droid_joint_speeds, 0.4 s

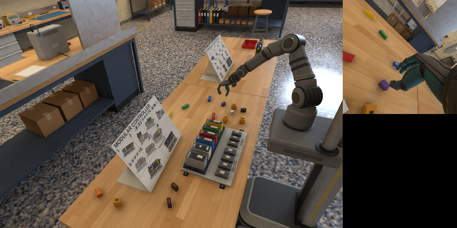R joints 57 35 31 108 -27 6 3, 503 -209 106, 0 1 -100, 97 -22 0, 33, tips 13 16 104, 18 62 105, 3 62 105. Torso joints 582. Base. Camera 213 1042 889, 40 -70 -60, -89 -44 -7

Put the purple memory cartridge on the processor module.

[-0.48, 0.11, -0.52, 0.00, 0.14, -0.23, 0.19, 0.60, 0.000, 0.000, 0.000, 0.000, 0.000, 0.000, 0.000, 0.000, 0.000, 0.000, 0.000, 0.000, 0.000]
